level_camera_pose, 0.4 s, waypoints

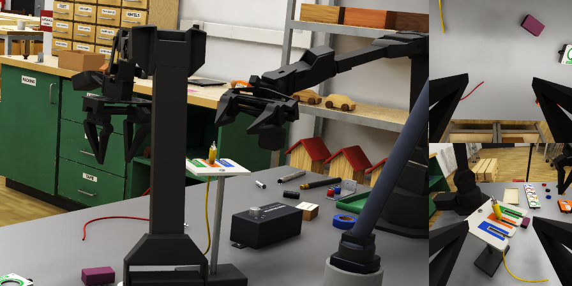R 56 223 1257, -51 38 -77, -83 0 56, 66. L -154 289 1234, -7 100 -5, -59 -9 -80, 66. Camera 479, 2 20 98, 100 -9 0
R514556564449538423417500556066 L462572559493600495441491420066

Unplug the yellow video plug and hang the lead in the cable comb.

done
